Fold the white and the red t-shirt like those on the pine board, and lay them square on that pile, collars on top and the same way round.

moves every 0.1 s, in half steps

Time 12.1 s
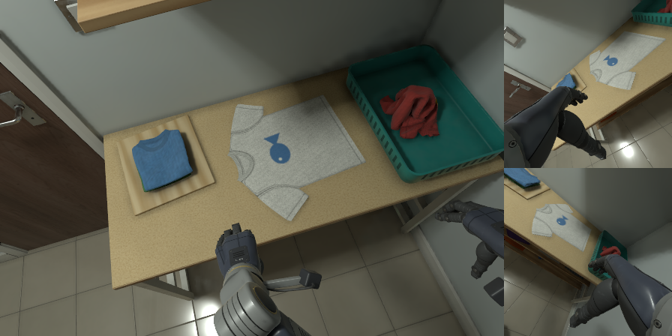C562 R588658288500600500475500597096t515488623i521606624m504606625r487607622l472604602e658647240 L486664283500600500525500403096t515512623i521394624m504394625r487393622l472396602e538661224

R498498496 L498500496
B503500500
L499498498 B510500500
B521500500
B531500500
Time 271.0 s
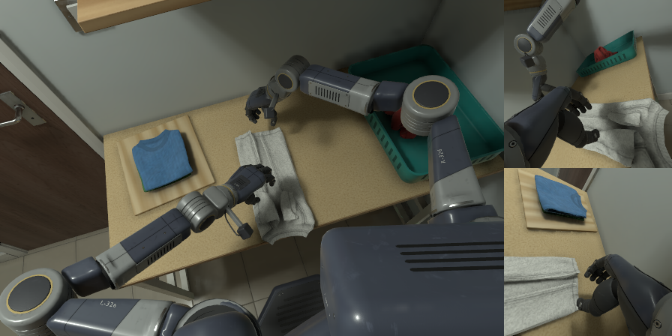C562 R494695394512599497411512543044t514517625i521576625m504576625r487577622l472578609e577626346 L490692335524595518440530426043t515482625i521424626m504424625r487424621l473421609e405627259

R530482493503518505500 L462484548488478511500
R536484494503518505500 L461486553490478510500
R540484494503518505500 L461486558490478510500e516470537
R544484492501518506500 L457488560488478511500e518468542
R547486490501516506500 L455490563488478511500e519482544
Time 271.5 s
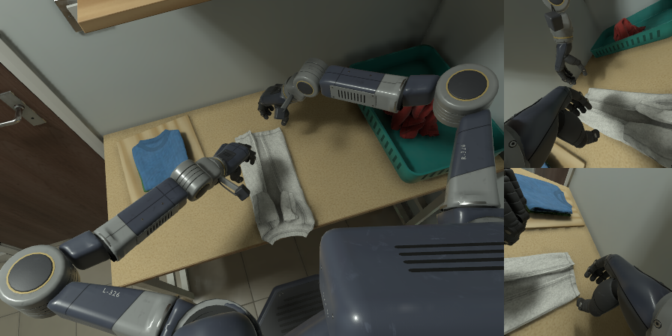C562 R502691392507600498418507557044t514517625i521576625m504576625r487577622l472578609e590618344 L480689349512599512453516413043t515482625i521424626m504424625r487424621l473421609e408619268

R550488491503516505500 L455492568488478511500e515508544
R550490491503516505500 L457492567490480510500e515518544
R548492492503516505500 L460494560491482509500e518506542
R544494492502512504500 L468498549492486507500e517500536
R533494493501508502500 L474498537494490506500e516498530
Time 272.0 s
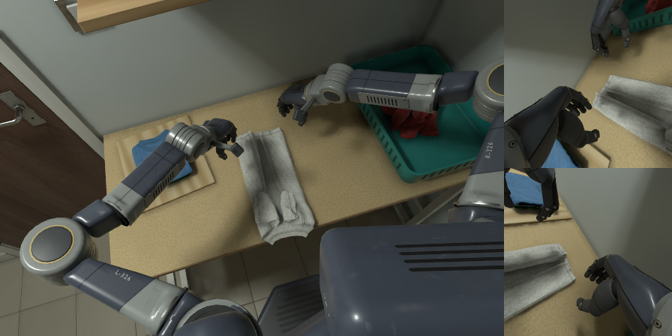C562 R515688391501600500428501569044t514517625i521576625m504576625r487577622l472578609e601610339 L467687367502600502469503405043t515482625i521424626m504424625r487424621l473421609e413620279

R519496494501506502500 L485498522497494504500
R508498498
hold
hold
hold
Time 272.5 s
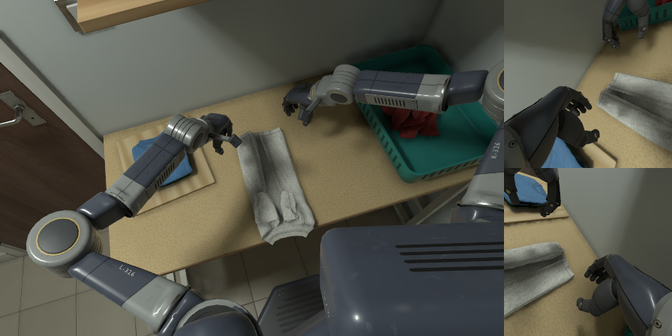C562 R518688390500600500430500572044t514517625i521576625m504576625r487577622l472578609e603609338 L464687371500600500473500404043t515482625i521424626m504424625r487424621l473421609e414620281

R501500497
hold
R501500497
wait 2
Re506522506
Re514540508
Re514546508
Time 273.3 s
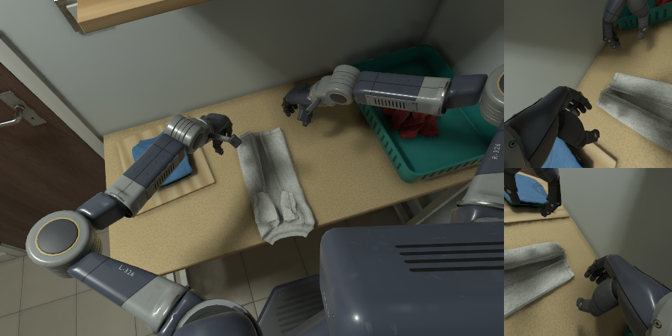C562 R518688390500600500430500571044t514517625i521576625m504576625r487577622l472578609e605613339 L464687371500600500473500404043t515482625i521424626m504424625r487424621l473421609e414620281

Re511546508
hold
hold
hold
B497500500
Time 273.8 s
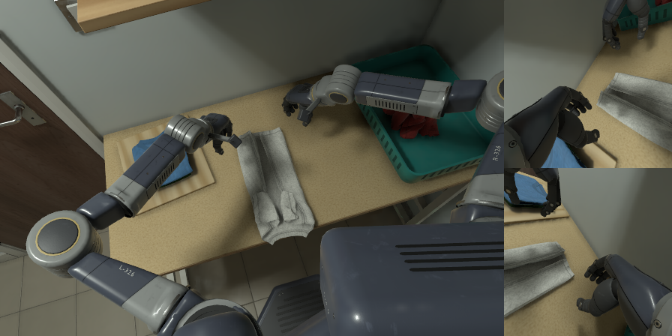C562 R518688390500600500430500572044t514517625i521576625m504576625r487577622l472578609e607618340 L464687371500600500473500404043t515482625i521424626m504424625r487424621l473421609e414620281

B487502499
B472505498
R501494490 B458508497
B451509496
L500494491 B452509496
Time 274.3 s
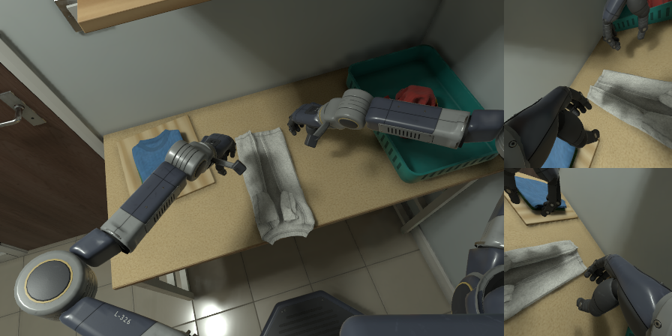C562 R522687369500600501431499572044t514517625i521576625m504576625r487577622l472578609e610618322 L467687351500600500472500404043t515482625i521424626m504424625r487424621l473421609e416620265

B460507497
B473504498
hold
hold
hold
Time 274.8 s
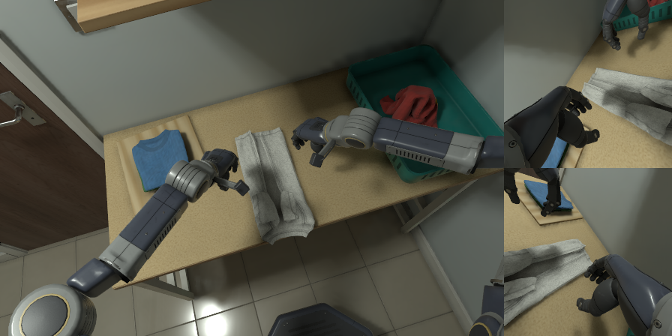C562 R523688362500600500431500573044t514517625i521576625m504576625r487577622l472578609e611619309 L469688343500600500472500404043t515482625i521424626m504424625r487424621l473421609e418620254

hold
hold
hold
hold
hold
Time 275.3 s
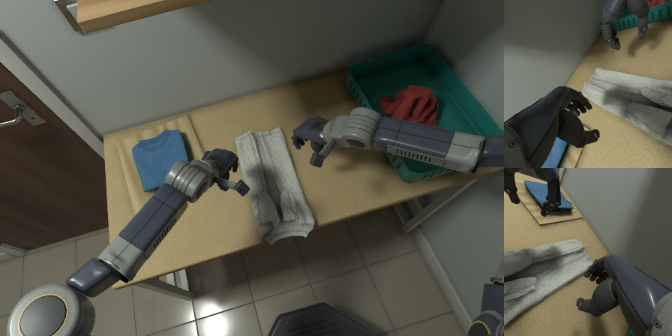C562 R523688361500600501431500573044t514517625i521576625m504576625r487577622l472578609e611618309 L469687342500600500471500404043t515482625i521424626m504424625r487424621l473421609e418620254

hold
hold
R497502495t501501500i500499500m500499500r500499500l500499500 L506502499m500501500l500501500
R493506490t501503500i500497500m500497500r500497500l500497500 L513506502t500498500i500502500m500503500r500502500l500503500
R485514490499500503500t501507499m500499500 L519514506499498498500t500493499i500503499m500501500
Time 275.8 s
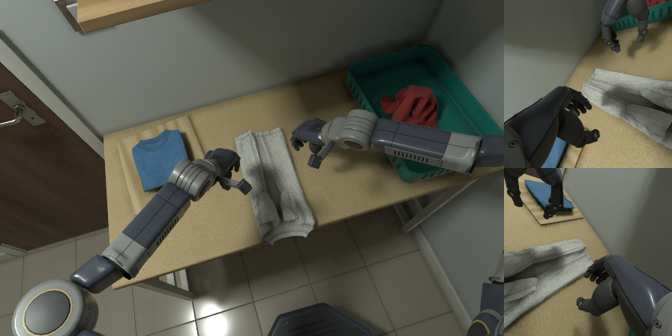C562 R522689360500600500431500573041t515519625i521574625m504575625r487575622l472577609e610618310 L470689344500600500472500404041t515481625i521425626m504425625r487425621l473423609e418621255

R481520490497502504500t500504500i500497500m500497500r500497500l500497500 L524520507500496496500t500495500i500504500m500503500r500503500
R480524488496502502500t500506499i500497500r500497500l500497500 L527526508500496496500t500496499i500503500m500501500r500504500l500504500
R479528486496502502500t501514497i500492498m500495499r500495500l500495500 L528530510t501492498i500505499m500503499r500506500l500506500
R479532486497502504500t500503500i500496500m500495500 L527532508500498496500t500497500i500504500m500505500l500504500e517518527
R482532487t500501500i500498500m500499500r500495500l500495500 L526534506500496496500t500498500i500505500r500504500l500504500
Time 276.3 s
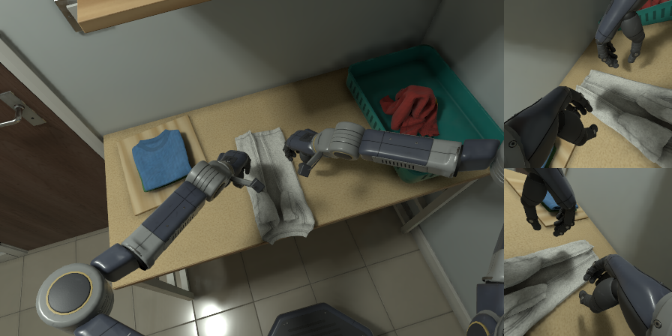C562 R516697357497600497432500574024t516530623i521567625m504569625r487569622l472571609e607623312 L478697346505600499475500403027t516473624i521431625m504430625r487431621l473429609e422625261

R484534488497502504500t500509498i500494499m500497499r500496500e481514508 L523536505500496496500t499500501m500504500r500503500l500504500
R487536489497502504500t499501501i500496500m500496500r500495500l500495500e483516507 L520536503498496496500t500498500i500505500m500505500r500504500l500505500
R488536491497502504500r500496500 L515536503499496498500t500497500i500504500m500505500r500504500l500505500
R491536491t499498502i500499501m500497501r500496500l500496500 L514538501501496497500t500496500i500505500r500504500l500504500
R494538494499500503500i500497501m500496501 L512540500i500503500m500504500r500503500
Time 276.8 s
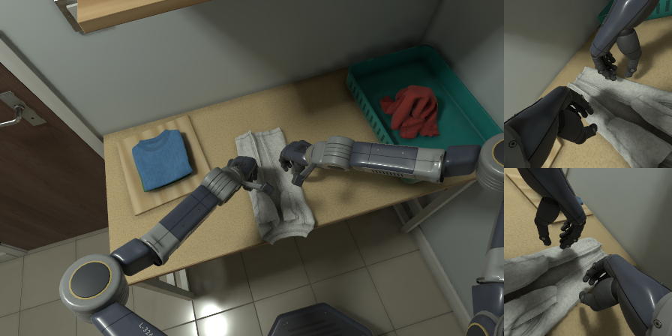C562 R512708355494600495433500575019t515531624i521563625m504565625r487563622l472565609e603628314 L483708348508600498478500402018t515470624i521438625m504436625r487437621l473435609e425631265

R496540493t500502500m500496500r500498500l500498500 L509540500501500497500t500497500m500503500l500502500e508522511
R497538495t501508498i500497499m500498499 L506536499t500497499i500502499m500501499
R498532496t502514496i500493498m500496499 L505532497t501491497i499506498m500502499r500501500
R500524496t500499500i501500500m500499500 L503526496t500499500i500501500m500501500
R500518496t499495502i500502501e494510501 L503518496t500495499i500503500m500502500r500506500l500505500
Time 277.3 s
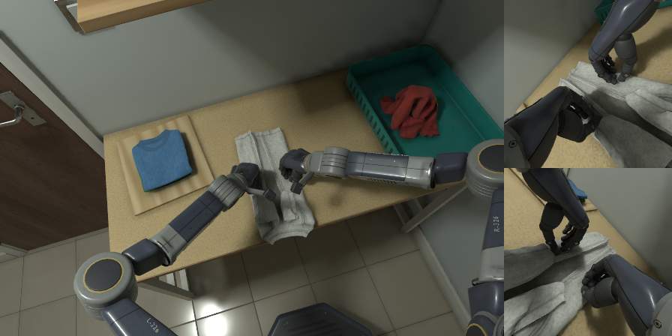C562 R512717354493600495433500575006t516539623i521558625m504561625r487561622l472563609e602635314 L484717348509600498478500402008t516464623i521442624m504439625r487439621l473437609e426637267

Re492500502 L503508496t500490497i500504499m500503499
R501502497 Lt501486496i500507498m500504499r500505500l500505500
Lt501492497i500504498r500503500l500503500
Rt500497500 Lt500500501i500501500
Rm500501501 Lt500504501r500502500l500502500
Rt500496500 Lt500505502i500500501m500499501
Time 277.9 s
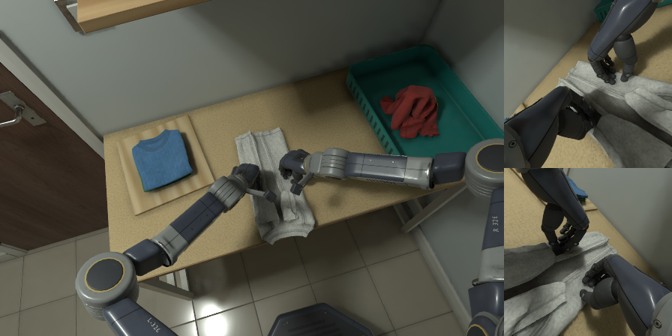C562 R512718354493600495433499575011t515534624i521560625m504560625r487561622l472563609e601635314 L484718348509600499478501402000t516458621i521445624m504443624r487446621l472444610e426637267

L498500496t500505502i500499501m500500501r500502500l500502500
Lt500505502m500499501
Rt500497501i501501500
Lm500500501r500501500l500501500
Rm500501501
Ri500501500 Lt499502501
hold
R502502495m500502501 L502502495
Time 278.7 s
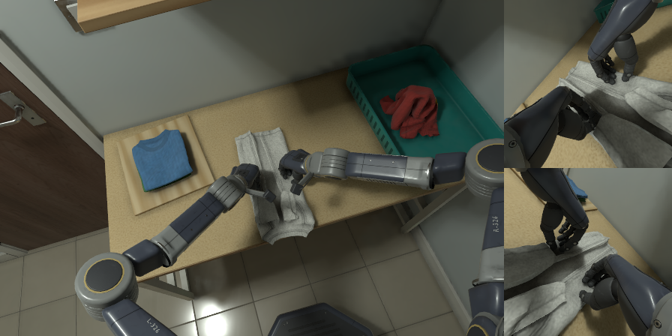C562 R512717354493600495433499575013t515532624i521561625m504560625r487561622l472563609e601635314 L484718348509600499478501402004t515463624i521445625m504443625r487448621l472446610e426637267

R504502491 L501502490r500501500l500501500
R504502486 L502502487m500501500
R503502485t500499501 L503502485
R504502482i500499500 L504502482
R506502481m501499500 L506502481
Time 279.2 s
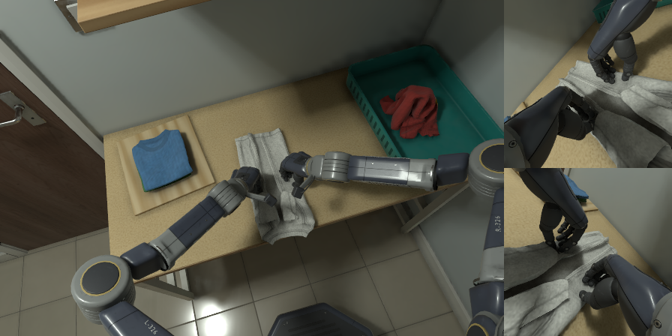C562 R512717352493600495433499575015t515532625i521561625m504563626r487561622l472563609e602635314 L484718345508600499478501402004t515463624i521444625m504443625r487449621l472447610e425637266

R506502481t500499500 L506502481
R506504481 L507502483
R506504481m500498500 L507502483
R504502482t500499500m500497500 L507502483
R504502482 L507502483
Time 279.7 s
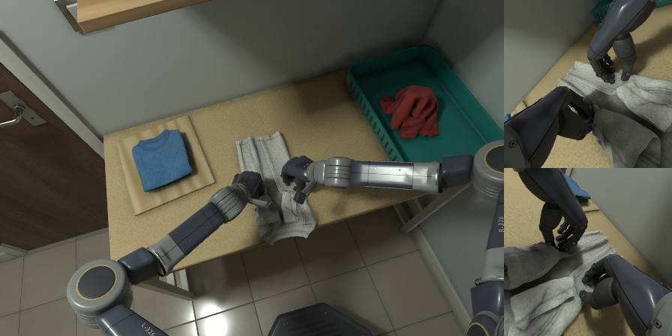C562 R513717348493600495433499575014t515533625i521560625m504562626r487561622l472563609e604635313 L486718341508600499478501402005t515463624i521444625m504443625r487449621l472447610e424637264

R503504485m500497499 L504502486
R503504489 L502502487
R504502491
R502502492
hold
Rm499499500
Rt501498500
hold
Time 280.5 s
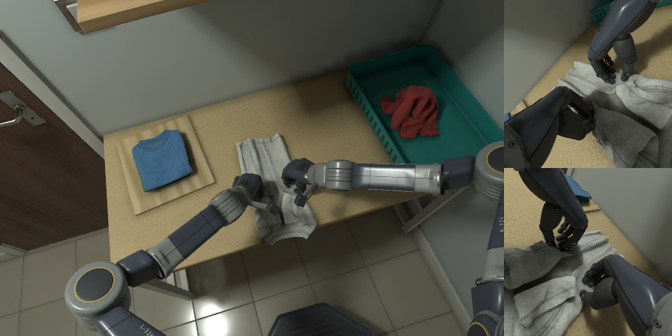C562 R513717347493600495433499575012t515533624i521560625m504560625r487561622l472563609e605635313 L486718340509600499478501402005t515463624i521444625m504443625r487449621l472447610e423637263

hold
R503502496 L503502496
hold
hold
hold
Rm501500500
hold
hold
Rm500501500
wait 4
Ri499501500
Rt501499501
Rm500501501
hold
Rt500498501
hold
Ri501500500
hold
hold
Rt500497500
hold
hold
Rm499501501
hold
hold
hold
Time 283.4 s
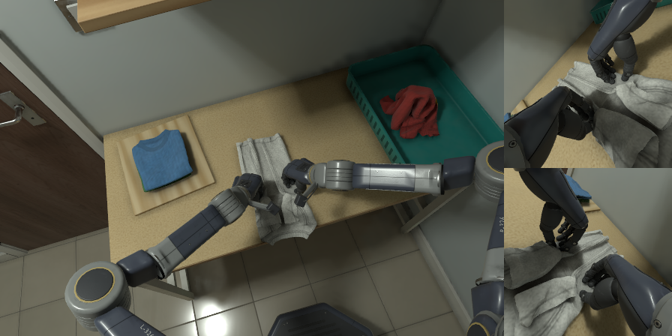C562 R513717347493600495433499575013t515533624i521561625m504561625r487561622l472563609e605635313 L486718340508600499478501402005t515463624i521444625m504443625r487449621l472447610e423637263

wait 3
Rm501501500
hold
Rm501502500l500501500 L503500496
R503492496t501497500m500502501r500501500 L502492495t500502500i500499500m500500499r500498500l500498500e502486504
R503480496t501495500i500502500m500504501r500503500l500502500e498482501 L500480496i500498500m500499500r500495500l500495500e502482504
R502464499e500472500 L501462497t500506500i500493500m500494500r500492500l500490500e497476499
R501452502t500498500i500503500r500503500l500503500e499468498 L500450496t500503500i500496500m500497500r500492500l500492500e496472497
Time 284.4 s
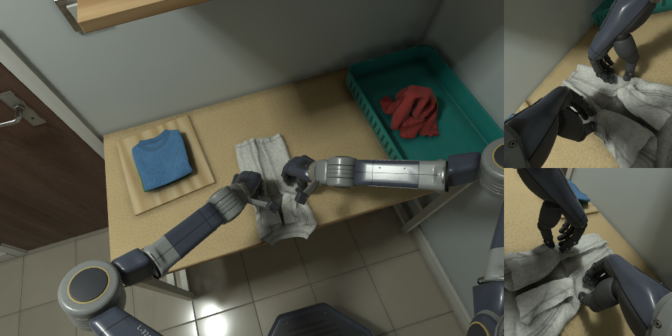C562 R514712347493600495433499575020t516528624i521563625m504564626r487564622l472565609e606631313 L486712339509600499478501402011t515467624i521440625m504440625r487443621l473440610e423634263

R501450506t499499500i500504500m500502499r500503500l500503500 L500452496500498500500t500507500i500493500m500493500r500491500l500494500e498472496
R500456513t499499500m500502499l500503500 L502464495501496502500t501503500i500497500m500497500l500495500e498476496
R498462533t499497500i500504500m500504499r500504500l500504500 L506474490504494503500t501505500i500495500m500494500r500493500l500493500
R496470552t500498500m500502500r500502500 L511482483506492503500m500497500r500496500l500495500
R493472570t500496500i500504500m500504500r500504500l500505500 L517486473507490505500t500504500i500496500m500496500r500496500l500495500
